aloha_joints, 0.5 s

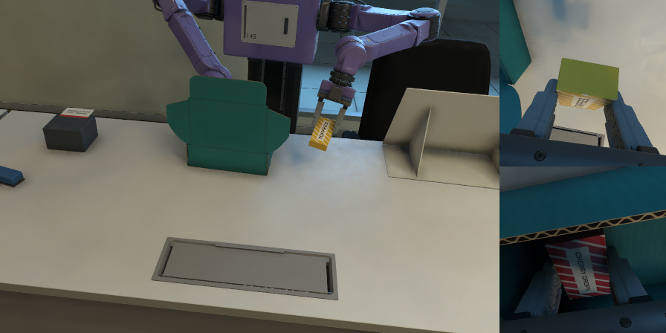R joints 114 12 41 89 -63 -50 77, 570 -75 762, 26 2 -97, -7 100 0, 49. L joints 108 65 70 110 -71 -73 62, 549 253 882, 36 -18 -92, 11 98 -15, 51. Torso joints 649. Base. Camera 1714 274 1483, -82 -16 -55, -22 97 4
[1.889, 1.141, 1.230, 1.928, -1.245, -1.279, 1.075, 0.55, 1.986, 0.208, 0.721, 1.554, -1.094, -0.878, 1.337, 0.52, 0.649, 0.000, 0.000, 0.000]

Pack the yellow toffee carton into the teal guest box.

[1.888, 0.968, 1.216, 2.003, -1.463, -1.255, 1.413, 0.53, 2.038, 0.229, 0.740, 1.580, -1.046, -0.921, 1.325, 0.60, 0.650, 0.000, 0.000, 0.000]
